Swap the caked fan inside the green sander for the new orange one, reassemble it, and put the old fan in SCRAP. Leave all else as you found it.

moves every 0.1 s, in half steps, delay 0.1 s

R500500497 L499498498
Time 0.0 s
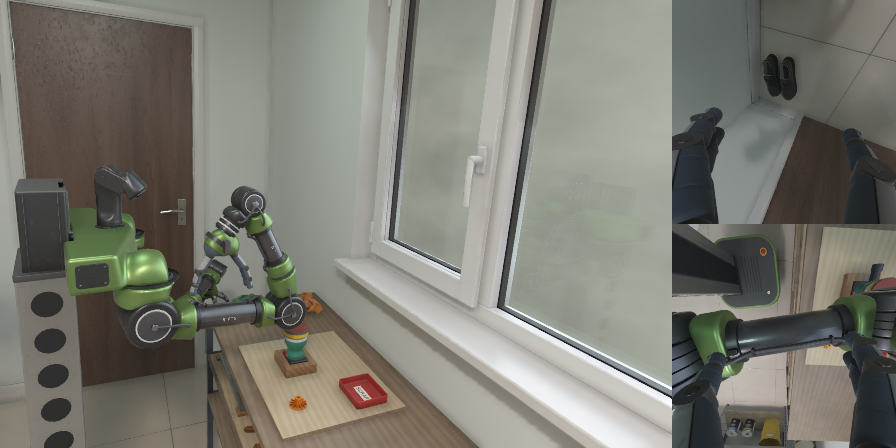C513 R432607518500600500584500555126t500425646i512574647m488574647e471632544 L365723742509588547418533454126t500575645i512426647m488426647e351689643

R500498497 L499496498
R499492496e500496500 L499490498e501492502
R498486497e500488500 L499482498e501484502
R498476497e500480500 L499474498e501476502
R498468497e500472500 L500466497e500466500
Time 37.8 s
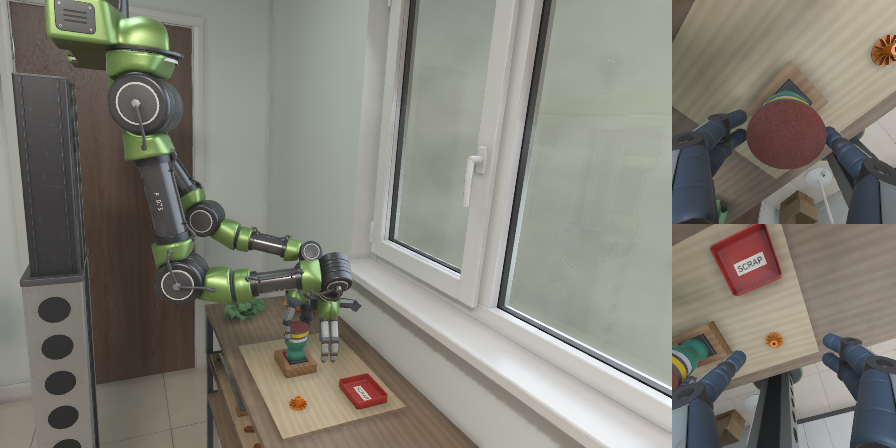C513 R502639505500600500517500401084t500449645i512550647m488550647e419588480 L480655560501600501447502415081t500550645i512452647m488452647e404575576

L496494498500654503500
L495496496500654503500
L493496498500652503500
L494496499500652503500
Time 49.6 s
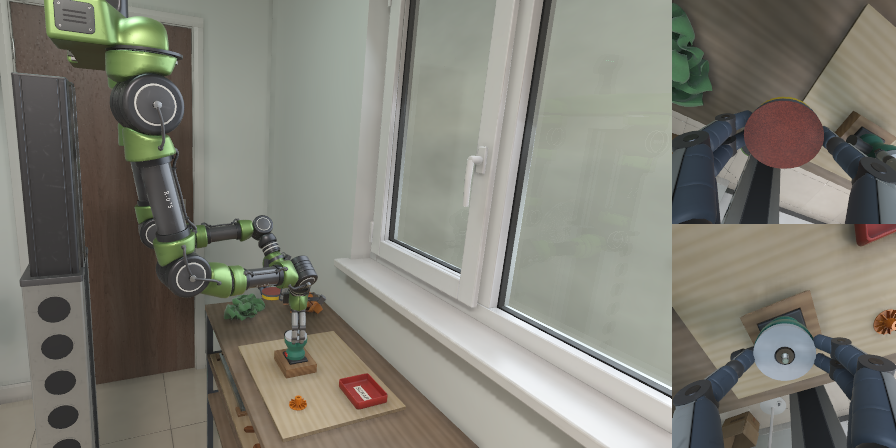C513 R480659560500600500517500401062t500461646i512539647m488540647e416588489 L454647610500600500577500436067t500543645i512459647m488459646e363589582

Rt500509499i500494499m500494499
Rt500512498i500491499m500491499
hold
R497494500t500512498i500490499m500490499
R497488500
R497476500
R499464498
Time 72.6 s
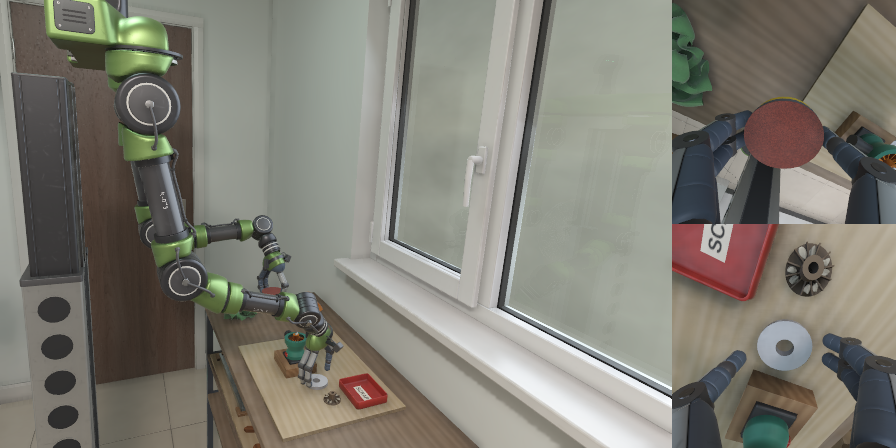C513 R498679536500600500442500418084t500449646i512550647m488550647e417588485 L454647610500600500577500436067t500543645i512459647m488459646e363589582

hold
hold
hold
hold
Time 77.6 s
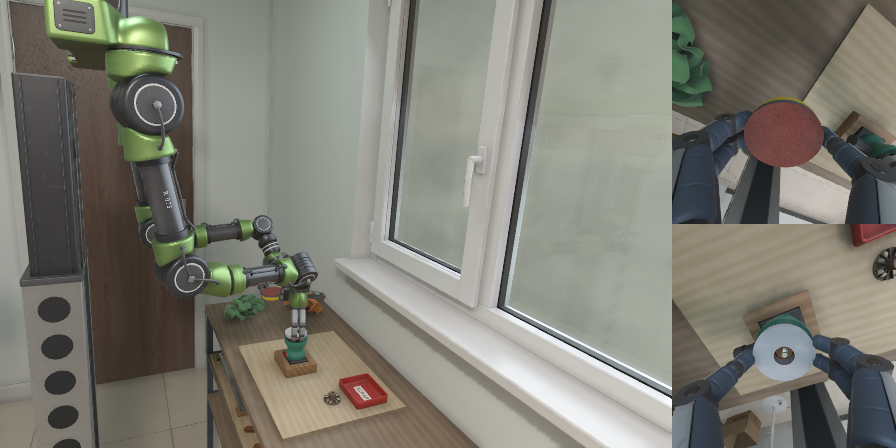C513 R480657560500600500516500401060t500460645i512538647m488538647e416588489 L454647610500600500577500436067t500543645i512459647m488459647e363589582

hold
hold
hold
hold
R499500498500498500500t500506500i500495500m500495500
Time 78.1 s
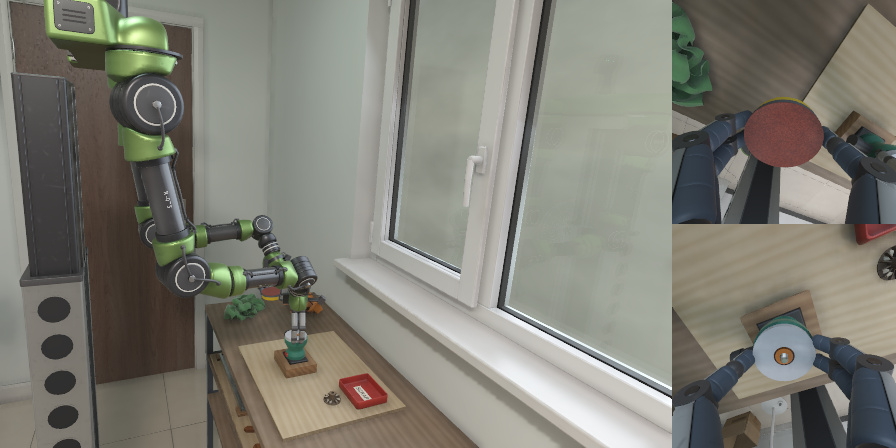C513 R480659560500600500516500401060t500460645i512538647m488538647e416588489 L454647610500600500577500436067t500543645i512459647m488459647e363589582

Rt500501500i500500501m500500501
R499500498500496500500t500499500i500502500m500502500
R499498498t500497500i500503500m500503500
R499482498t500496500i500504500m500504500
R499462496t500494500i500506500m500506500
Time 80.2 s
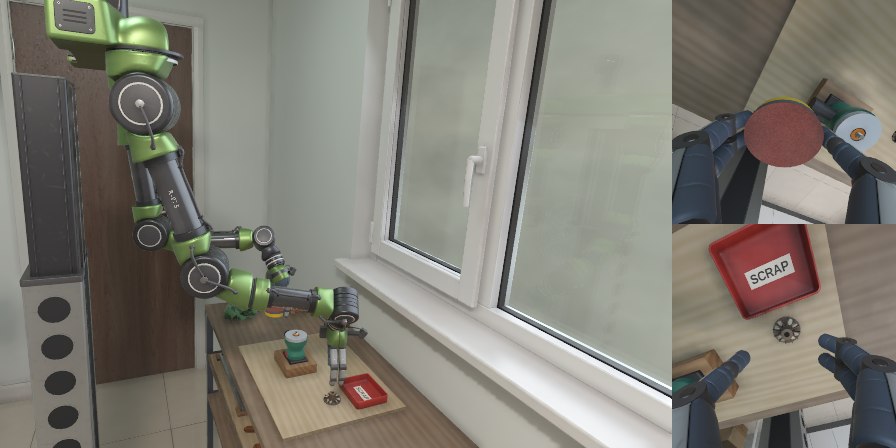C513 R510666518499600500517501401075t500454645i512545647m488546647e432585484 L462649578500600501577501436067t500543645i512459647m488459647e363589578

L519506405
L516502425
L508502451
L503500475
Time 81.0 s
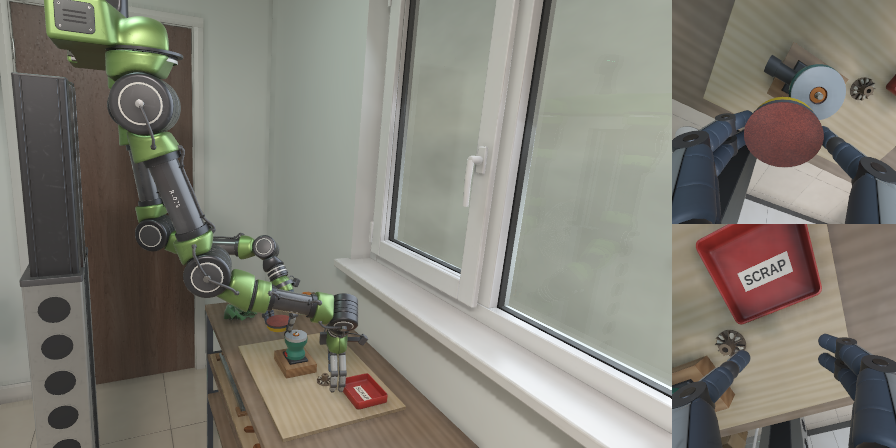C513 R510669518500600500517500401075t500454645i512545647m488546647e432585484 L466651559500600500577500436067t500543645i512459647m488459647e366589576

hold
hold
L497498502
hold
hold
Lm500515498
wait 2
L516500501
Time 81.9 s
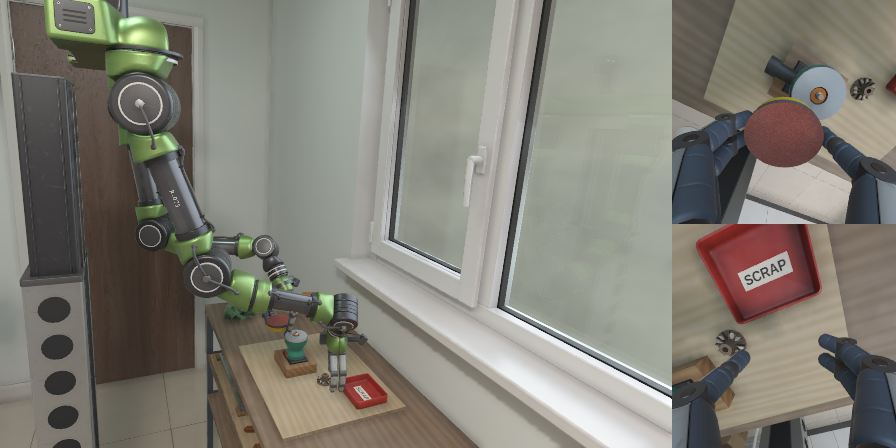C513 R510669518500600500517500401075t500454645i512545647m488546647e432585484 L466651559500600500577500436067t500543645i512459647m488459647e366589576

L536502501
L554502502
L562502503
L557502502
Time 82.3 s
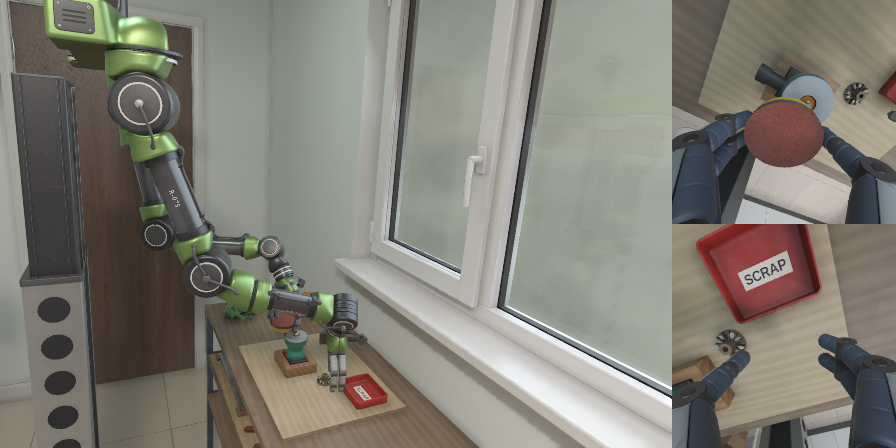C513 R510669518500600500517500401075t500454645i512545647m488546647e432585484 L472651559500600500577500436067t500543645i512459647m488459647e371588576

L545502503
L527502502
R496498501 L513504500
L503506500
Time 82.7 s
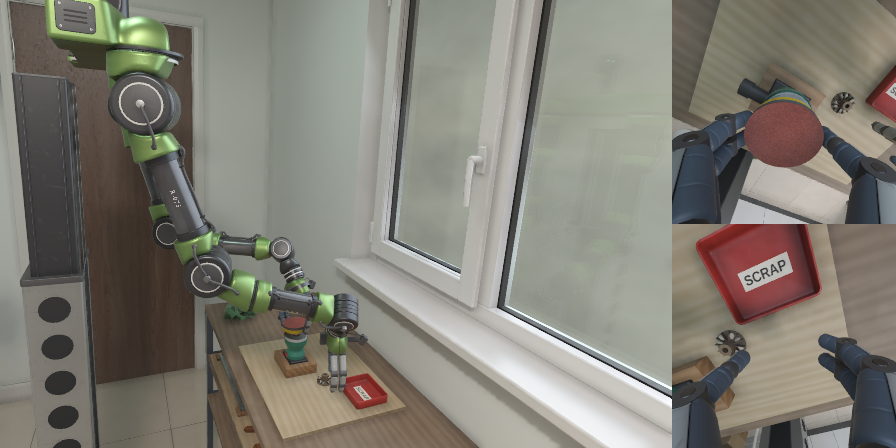C513 R510669518500600500517500401075t500454645i512545647m488546647e432585484 L479652560500600500577500436067t500543645i512459647m488459647e379586575

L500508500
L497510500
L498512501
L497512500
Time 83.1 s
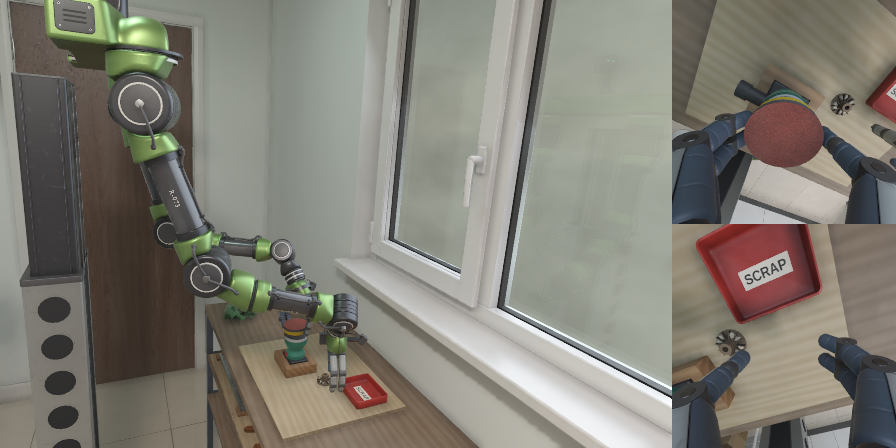C513 R510669518500600500517500401075t500454645i512545647m488546647e432585484 L479654560500600500577500436067t500543645i512459647m488459647e380586575

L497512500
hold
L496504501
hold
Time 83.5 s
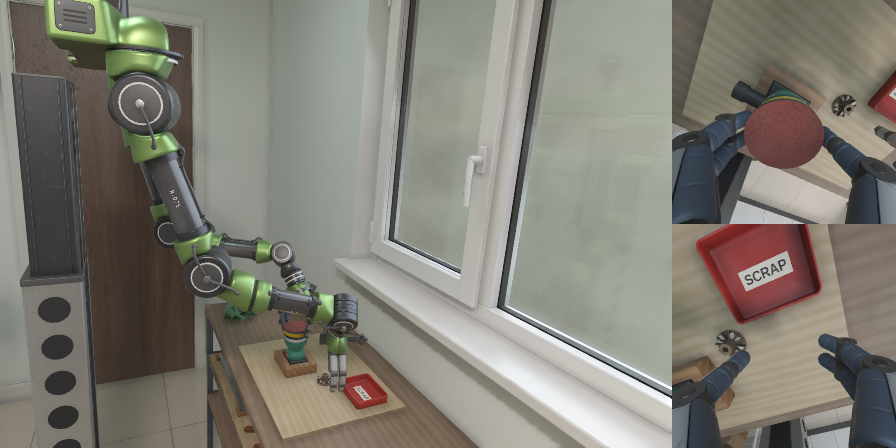C513 R510669518500600500517500401075t500454645i512545647m488546647e432585484 L480655560500600500577500436067t500543645i512459647m488459647e380586575

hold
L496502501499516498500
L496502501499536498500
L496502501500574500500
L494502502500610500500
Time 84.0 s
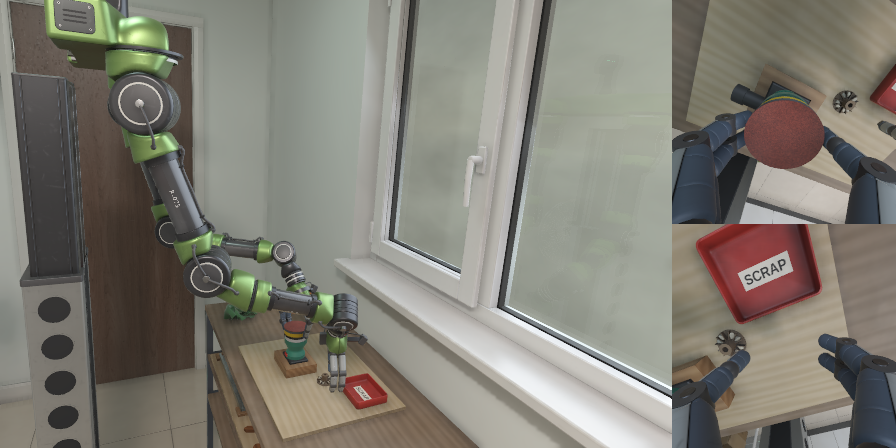C513 R510669518500600500517500401075t500454645i512545647m488546647e432585484 L480655560500600500569501428067t500543645i512460646m488459647e381585576

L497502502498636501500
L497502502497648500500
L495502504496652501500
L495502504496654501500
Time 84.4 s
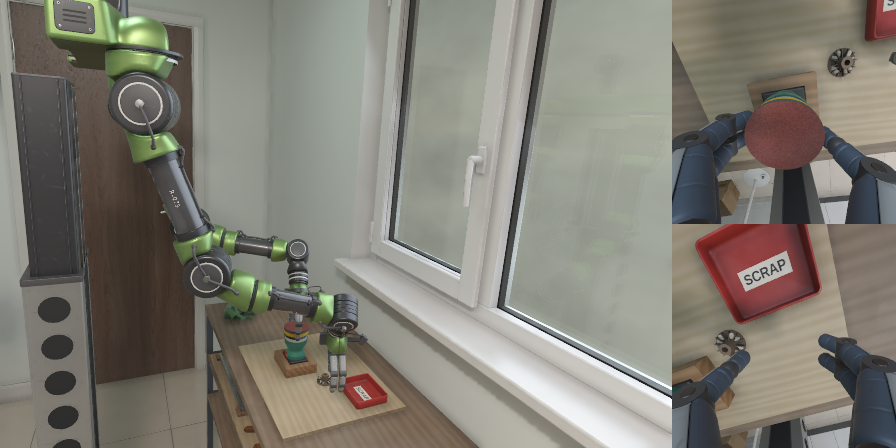C513 R510669518500600500517500401075t500454645i512545647m488546647e432585484 L480655560500600502507502400067t500544645i512460646m488459647e392581577

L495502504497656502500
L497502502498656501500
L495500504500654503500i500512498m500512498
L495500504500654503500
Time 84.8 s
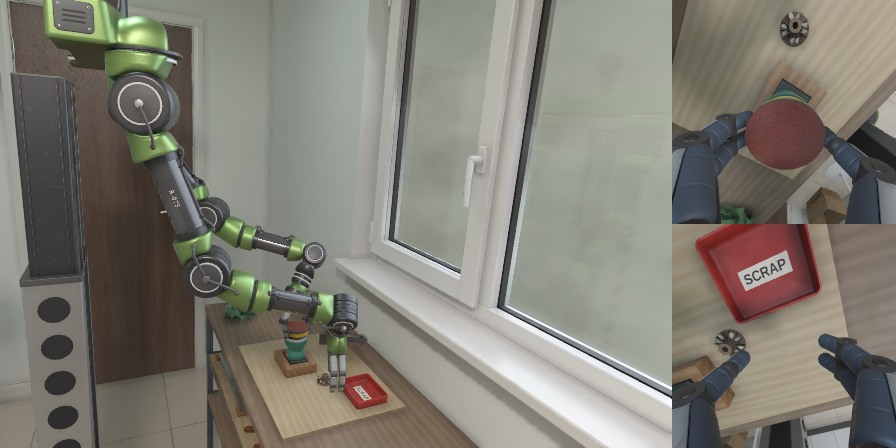C513 R510669518500600500517500401075t500454645i512545647m488546647e432585484 L480656560501600501431502428067t500544645i512461646m488460647e408572575

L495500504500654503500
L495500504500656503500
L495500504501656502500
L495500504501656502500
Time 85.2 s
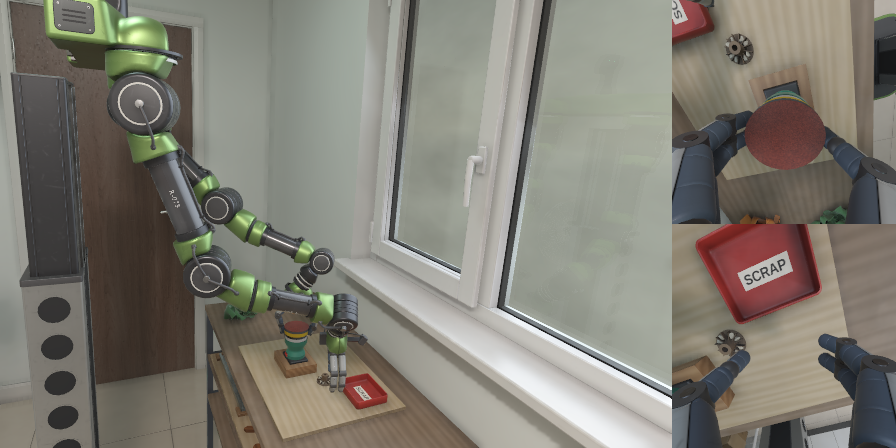C513 R510669518500600500517500401075t500454645i512545647m488546647e432585484 L480656560501600499400501503067t500544645i512460646m488460646e419563570

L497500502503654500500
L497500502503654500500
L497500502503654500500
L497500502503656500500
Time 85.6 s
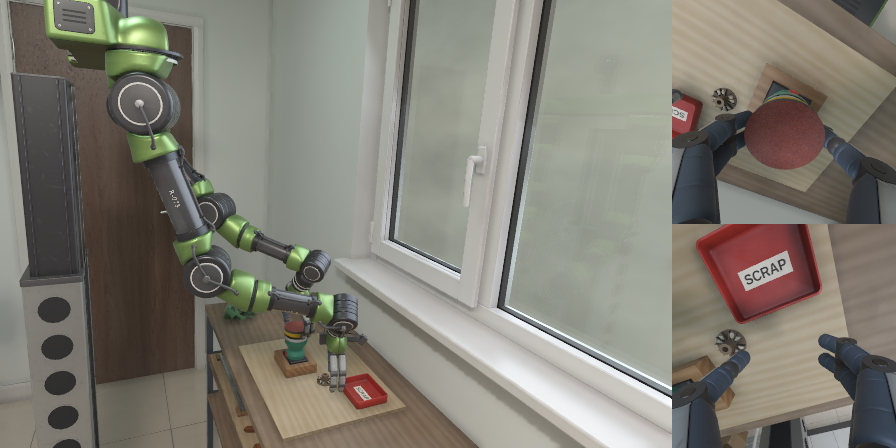C513 R510669518500600500517500401075t500454645i512545647m488546647e432585484 L480656560501600499434502575067t500544645i512460646m488459646e414566565

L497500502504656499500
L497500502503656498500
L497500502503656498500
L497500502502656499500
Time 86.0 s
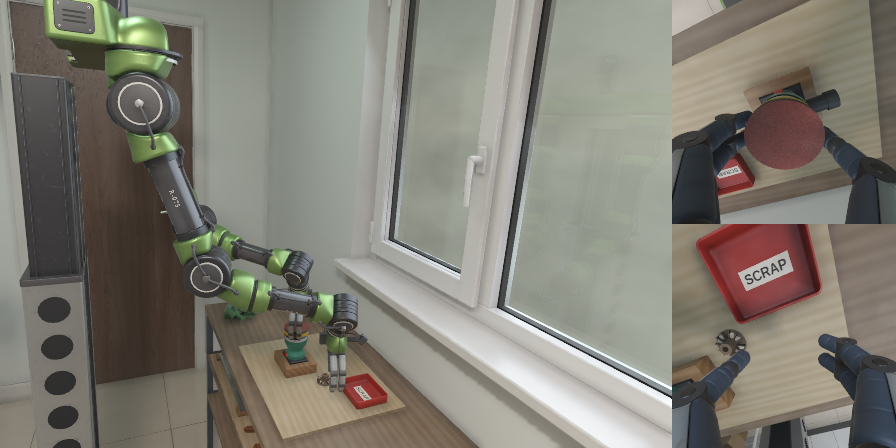C513 R510669518500600500517500401075t500454645i512545647m488546647e432585484 L480656560499600499512501599067t500544645i512460646m488459646e399577564

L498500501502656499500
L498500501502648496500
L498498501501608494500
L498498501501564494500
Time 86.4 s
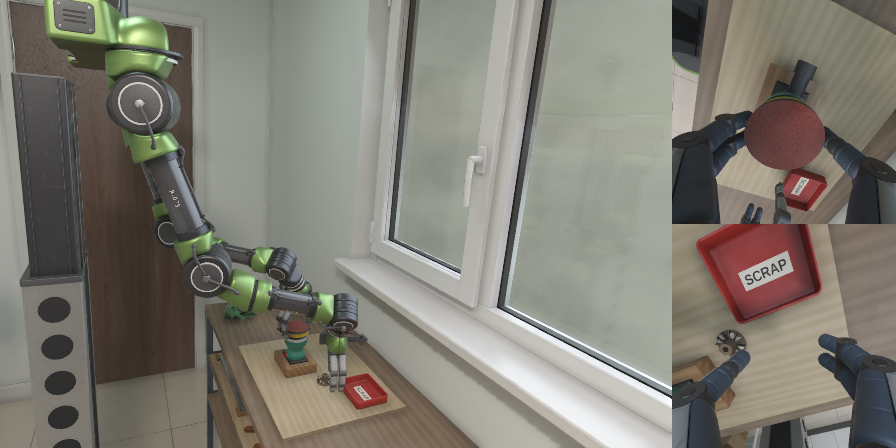C513 R510669518500600500517500401075t500454645i512545647m488546647e432585484 L480656560498600500580502560067t500544645i512460646m488459646e385584569

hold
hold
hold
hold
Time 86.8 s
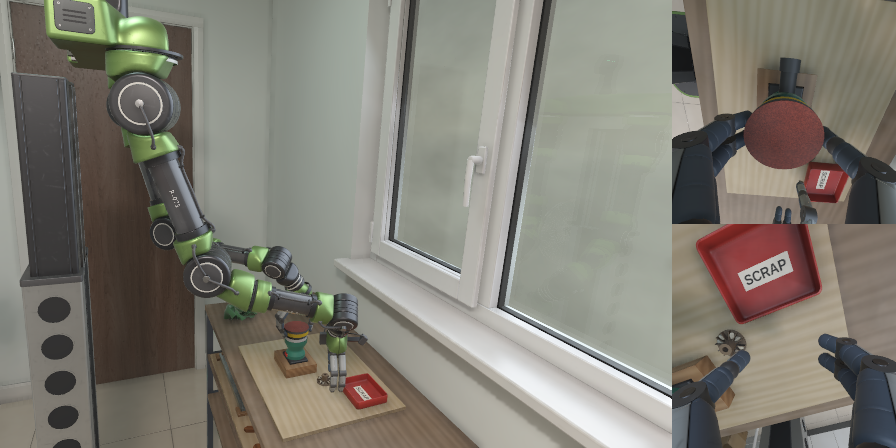C513 R510669518500600500517500401075t500454645i512545647m488546647e432585484 L480656560500600500590500544067t500543645i512459646m488459646e380585571

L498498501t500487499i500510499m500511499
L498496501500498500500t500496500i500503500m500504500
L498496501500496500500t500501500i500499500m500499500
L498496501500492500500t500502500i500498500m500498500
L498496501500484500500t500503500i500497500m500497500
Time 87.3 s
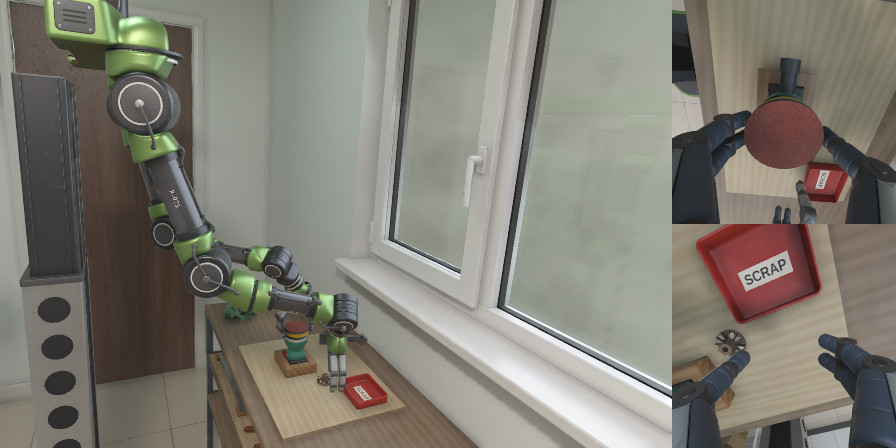C513 R510669518500600500517500401075t500454645i512545647m488546647e432585484 L480655560500600500590500544069t500544645i512458646m488458646e380585571

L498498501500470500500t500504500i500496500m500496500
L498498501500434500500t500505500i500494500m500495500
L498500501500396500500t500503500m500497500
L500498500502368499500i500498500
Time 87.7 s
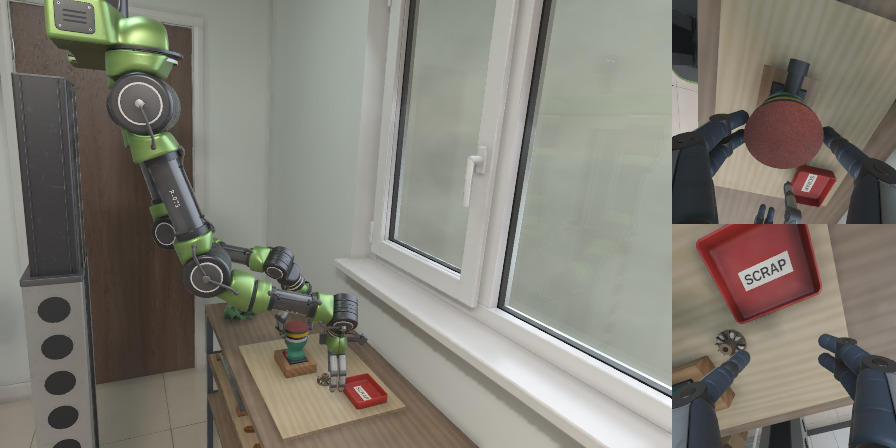C513 R510669518500600500517500401075t500454645i512545647m488546647e432585484 L480655560499600499578501563079t500549645i512453646m488453646e382585570

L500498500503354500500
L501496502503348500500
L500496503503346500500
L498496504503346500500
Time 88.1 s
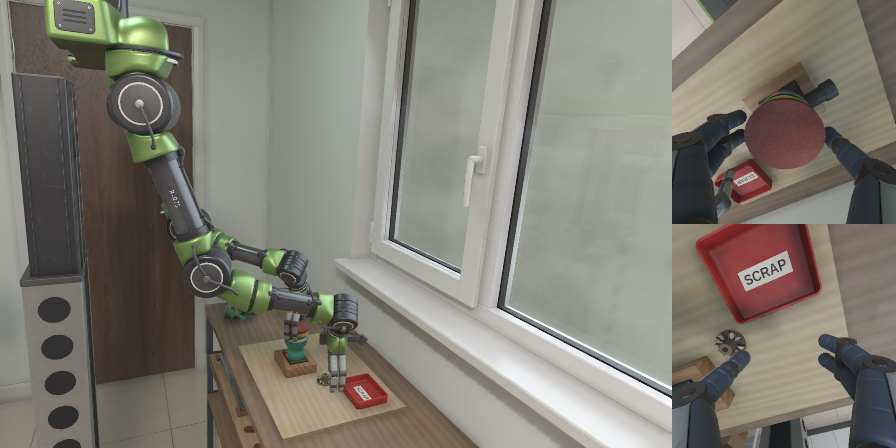C513 R510669518500600500517500401075t500454645i512545647m488546647e432585484 L480656559500600498511502599081t500549645i512452646m488452646e395579565

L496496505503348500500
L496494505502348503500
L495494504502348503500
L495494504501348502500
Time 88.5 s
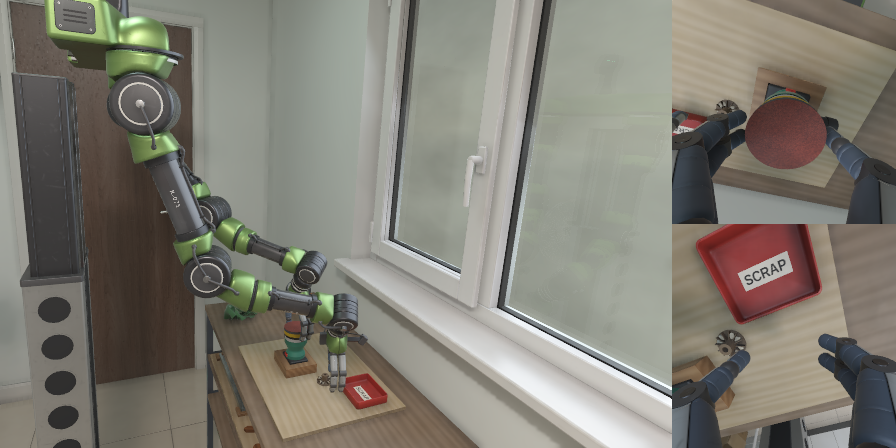C513 R510669518500600500517500401075t500454645i512545647m488546647e432585484 L480656560501600499434501575081t500549645i512452646m488452646e410569564

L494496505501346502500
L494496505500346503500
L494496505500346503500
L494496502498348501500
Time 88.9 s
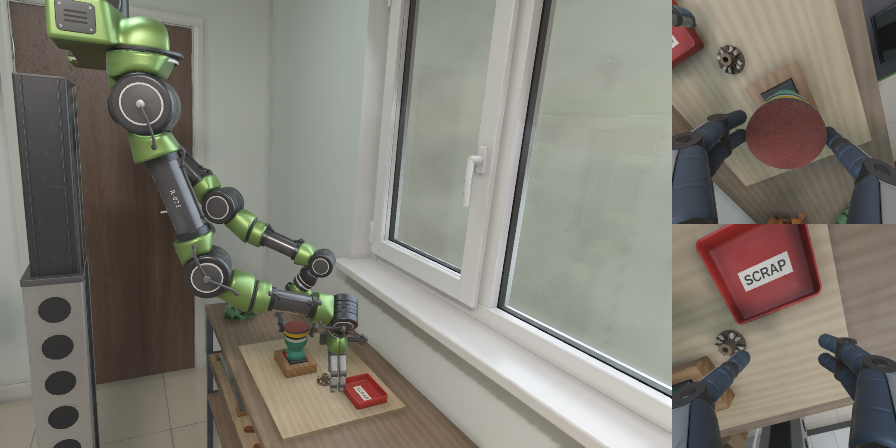C513 R510669518500600500517500401075t500454645i512545647m488546647e432585484 L480656560501600500400501502081t500549645i512452646m488452646e419562568

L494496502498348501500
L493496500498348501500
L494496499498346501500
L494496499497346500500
